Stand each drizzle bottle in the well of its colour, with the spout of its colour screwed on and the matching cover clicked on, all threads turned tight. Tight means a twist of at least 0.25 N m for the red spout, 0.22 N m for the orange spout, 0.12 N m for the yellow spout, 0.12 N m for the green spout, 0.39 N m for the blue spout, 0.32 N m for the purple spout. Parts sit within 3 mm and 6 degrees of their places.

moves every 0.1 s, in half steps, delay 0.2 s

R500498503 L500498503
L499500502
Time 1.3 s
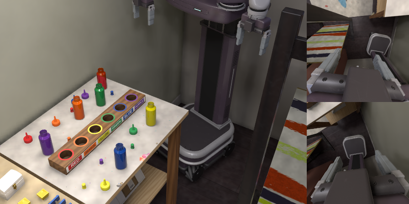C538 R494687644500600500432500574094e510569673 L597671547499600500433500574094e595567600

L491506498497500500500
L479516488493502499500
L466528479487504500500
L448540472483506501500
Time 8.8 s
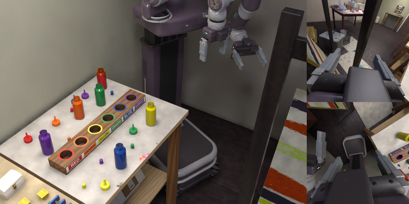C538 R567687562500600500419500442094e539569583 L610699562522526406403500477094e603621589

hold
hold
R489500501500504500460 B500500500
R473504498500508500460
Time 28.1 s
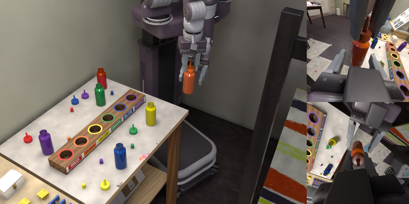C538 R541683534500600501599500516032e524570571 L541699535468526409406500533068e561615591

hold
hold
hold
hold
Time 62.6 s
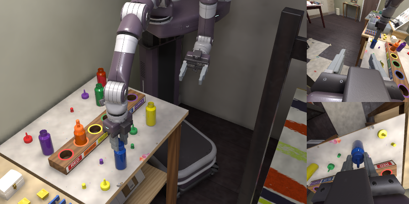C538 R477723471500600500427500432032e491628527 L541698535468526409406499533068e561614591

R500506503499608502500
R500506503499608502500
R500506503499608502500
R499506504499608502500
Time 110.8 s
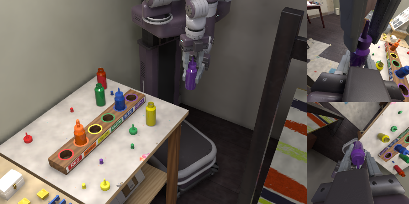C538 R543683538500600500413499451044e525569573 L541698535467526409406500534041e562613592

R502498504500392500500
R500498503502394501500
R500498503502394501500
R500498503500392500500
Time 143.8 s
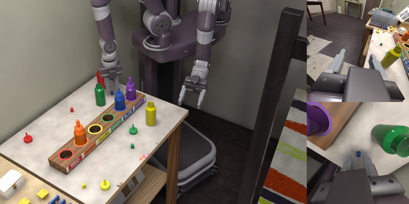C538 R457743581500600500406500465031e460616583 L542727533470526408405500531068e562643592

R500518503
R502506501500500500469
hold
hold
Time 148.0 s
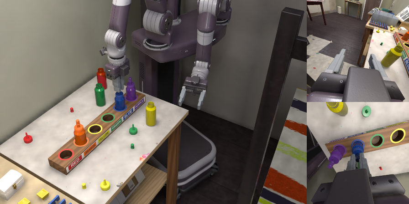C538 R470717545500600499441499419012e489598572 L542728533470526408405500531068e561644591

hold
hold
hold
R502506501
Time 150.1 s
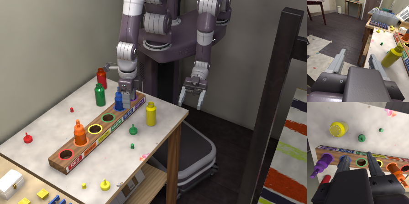C538 R483719522499600501483500401050e495603558 L542729533470526408405500531068e561644591

R505558497497490500500
R502530501
R500512503
R500502503498500499500
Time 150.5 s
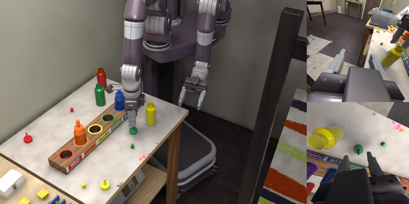C538 R486735517500600501498501400050e494615546 L542729533470526408405500531068e562644591

hold
hold
R500500503
hold
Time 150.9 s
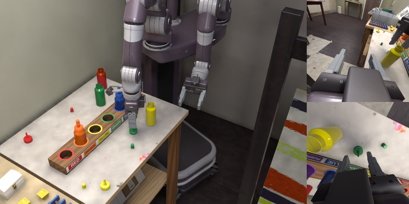C538 R486737517500600500498500400050e494616545 L542728533470526408405500531068e562644591

R500506503
R500518503
R499530502
R499538502
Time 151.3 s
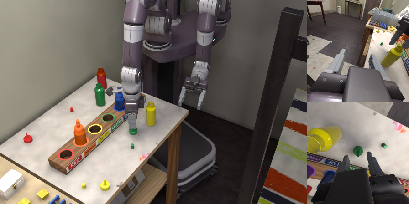C538 R486738517500600500498500400050e493617545 L542728533470526408405500531068e562644591

R499536502500500500500
R502530504
R502520501
R500510503
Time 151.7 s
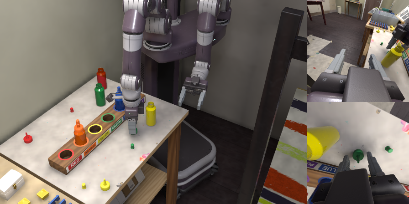C538 R486746517500600500498500400050e492623541 L542729533470526408405500531068e562644591

R500502503500500500460
R500498503500500500460
R502498501499500502460
R502498501499500502490
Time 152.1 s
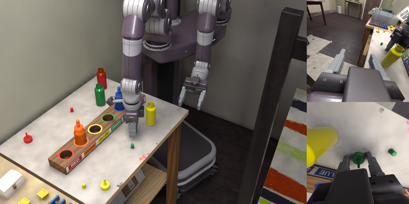C538 R486749517500600500498500400048e492626539 L542729533470526408405500531068e562644591

R500492503500500500490
R499484502500500500490
R492464506500498500500
R480440512500496500500
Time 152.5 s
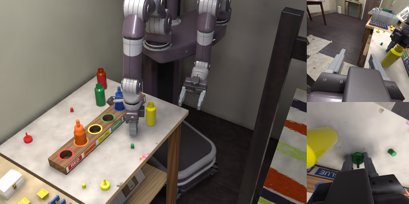C538 R486748517500600500498500400032e492625540 L542729533470526408405500531068e562644591

R455430522500490500500
R426438537501486498500
R410450547501484498500
R404456557502482501500
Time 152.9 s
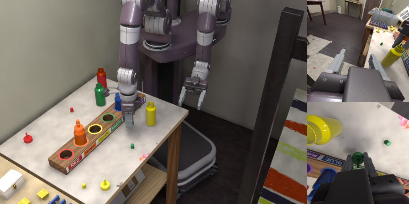C538 R480737519500600500502500400032e490616546 L542729533470526408405500531068e562644591

R410460568502482501500
R426460581502484501500
R440458596502484501500
R457460603503482503500
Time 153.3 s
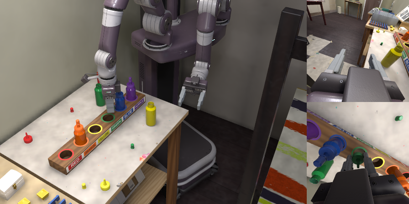C538 R460727530501600499515499401032e479609559 L542729533470526408405500531068e562644591

R467466606503486503500
R476474603502492501500
R484486581
R492502546503502500500
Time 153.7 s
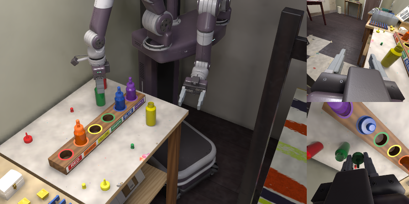C538 R449719552500600499526499404032e477602575 L542728533470526408405500531068e562644591

R497510519
R499506507
hold
hold
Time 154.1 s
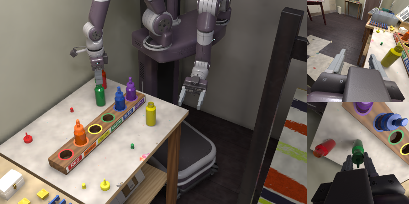C538 R447719563500600500527500404032e475601581 L542728533470526408405500531068e562644591

hold
R502500501
R500504500
R501508498
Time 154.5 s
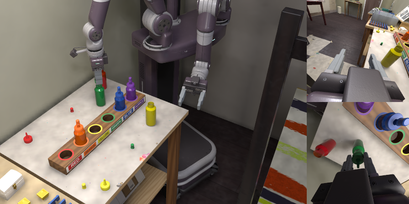C538 R447719564500600500527500404032e475601581 L542728533470526408405500531068e562644591

R501514498
R500518500
R500516500
R500510500
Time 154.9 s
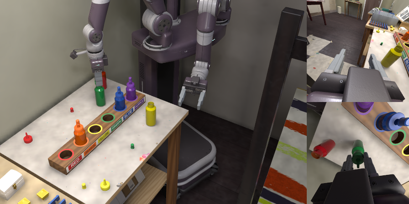C538 R447722563500600500527500404032e473603579 L542728533470526408405500531068e562644591

R502504501
hold
R502502501
hold
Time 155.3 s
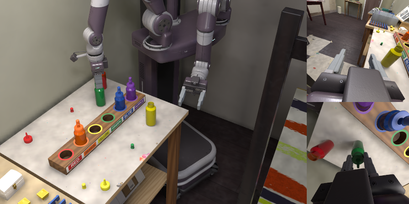C538 R446724563500600500526500404032e472604579 L542728533470526408405500531068e562644591

hold
R502502501500546500500
R502502501500592500500
R502502501500606500500
R503502503500608500500
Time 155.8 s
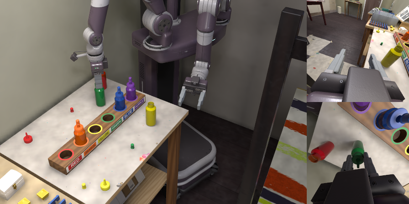C538 R446724563500600500513500401032e472604579 L542728533470526408405500531068e562644591

R503504503499608502500
R502504501499608502500
R502504501500606500500
R502504501500608500500
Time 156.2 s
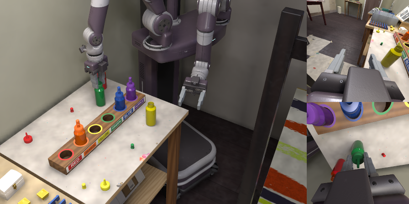C538 R446724563500600500436500423032e472604579 L542728533470526408405500531068e562644591

R502504501500610500500
R502504501500610500500
R502504501500608500500
R502504501500608500500e491500495
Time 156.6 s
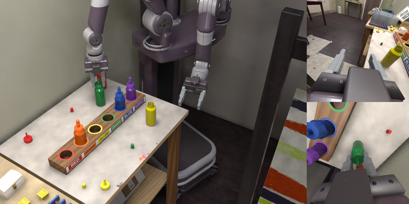C538 R446724563500600500400500494032e472604579 L542728533470526408405500531068e561644591

R502504501502608501500
R502504501502608501500
R502504501499608502500
R500504503499608502500
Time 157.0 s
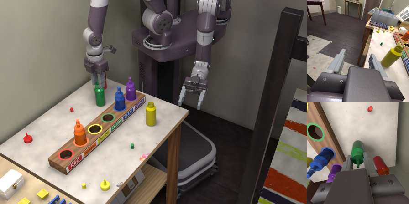C538 R446724563500600500427500569032e471604578 L542728533470526408405500531068e561644591

R500504503500608500500
R502504501500610500500
R502504501502608501500
R502504501502608501500
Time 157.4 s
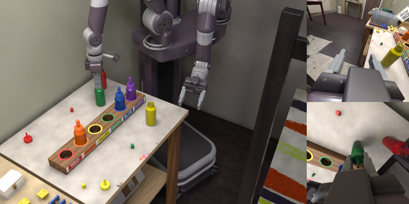C538 R446724563500600499501501600032e471604579 L542728533470526408405500531068e561644591

R502504501500610500500
R503504503500610500500
R503504503500608500500
R502504501500608500500
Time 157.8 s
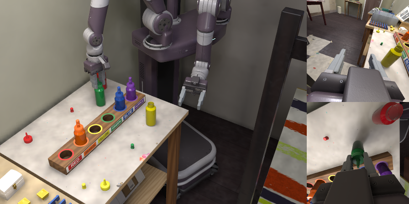C538 R446724563500600500574500567032e471604579 L542728533470526408405500531068e561644591

R502504501500608500500
R502504501500608500500
R503504503500608500500
R503504503500602500500
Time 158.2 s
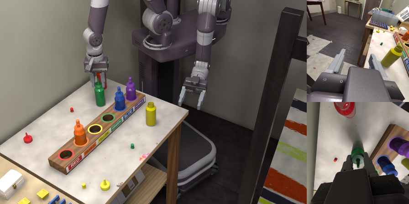C538 R446724563500600500600500491032e472604579 L542728533470526408405500531068e561644591

R503502503500562500500
hold
R503502503500504500500
hold
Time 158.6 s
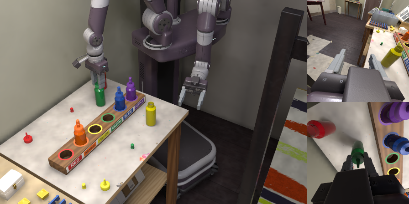C538 R446724563500600500573500431032e472604579 L542728533470526408405500531068e561644591

hold
R503494503 L502494501
R503480503 L502492501
R502450501500490500500 L502494501
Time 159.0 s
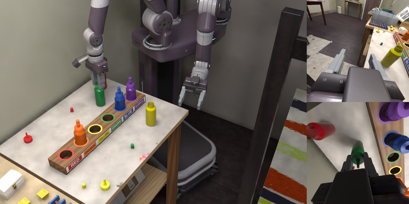C538 R446724563500600500571500430032e472604579 L542728533470526408405500531068e561644591

R504424501501476498500
R510410498501446498500
R512408495501416498500
R518416491501400498500
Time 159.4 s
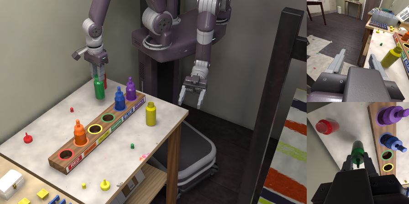C538 R447712563500600500581500441032e478598582 L542727533470526408405500531068e562643591

R522428490501398498500
R526436488501398498500
R531442485501398498500
R540448481500396497500
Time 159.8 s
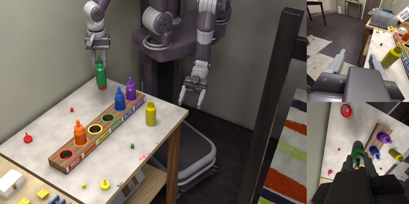C538 R451695561499600500599501511032e492591589 L542727533470526408405500531068e562643591

R545456478500396497500
R549468476501396498500
R550478475501398498500
R553484474500396497500
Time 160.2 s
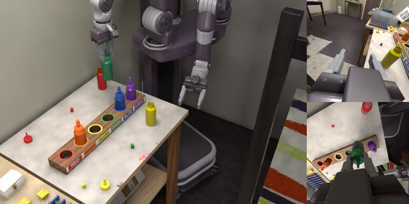C538 R460685556499600500563500578032e502588594 L542727533470526408405500531068e562643591

R553492474500396497500
R553498474500398497500
R555502476500396497500
R555506476501396498500
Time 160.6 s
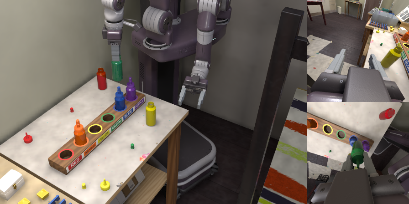C538 R471682551499600500489500599032e506587596 L542727533470526408405500531068e562643591

R552508476500398500500
R552510476500398497500
R552512476500398497500
R553512474498396499500
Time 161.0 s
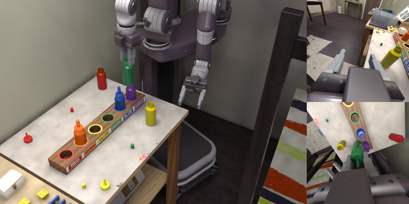C538 R483684545499600500422499563032e508587596 L542727533470526408405500531068e562643591

R553512474500396500500
R552514476501398498500
R552514476501398498500
R553514474500396497500
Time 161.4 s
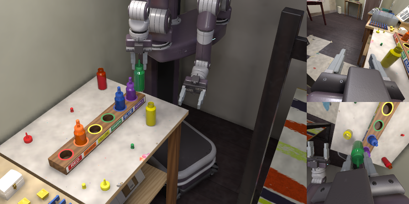C538 R495687539499600500402499480032e508588592 L542727533470526408405500531068e562643591

R553512474500396497500
R553512474500398500500
R556514474500396500500
R556514474500398497500
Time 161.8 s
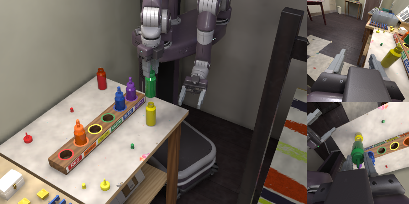C538 R505690534499600500437500422032e509588588 L542727533470526408405500531068e562643591

R555514476500398497500
R556514474500396500500
R557514473500398500500
R557516473500398497500
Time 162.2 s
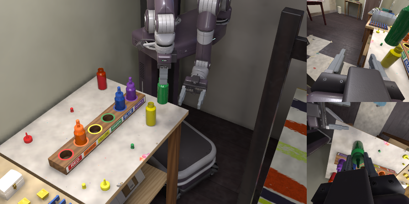C538 R519694527499600500520500402032e513591578 L542728533470526408405500531068e562643591

R557518473500396497500
R556522474500396500500
R553530477500396500500
R546552486498400499500
